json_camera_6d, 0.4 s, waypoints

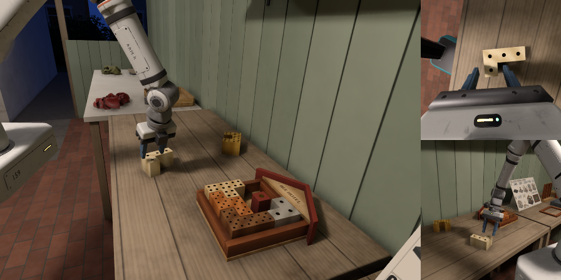R -189 39 825, -28 70 66, 79 -21 57, 55. Camera 459, 4 -92 -40
{"arm": {"position": [-0.189, 0.039, 0.825], "rotation": [-0.540, -0.681, 0.495, 0.793, -0.214, 0.570], "gripper": 0.055}}

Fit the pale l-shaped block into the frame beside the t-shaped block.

{"arm": {"position": [-0.192, 0.066, 0.839], "rotation": [-0.542, -0.682, 0.491, 0.791, -0.216, 0.573], "gripper": 0.055}}
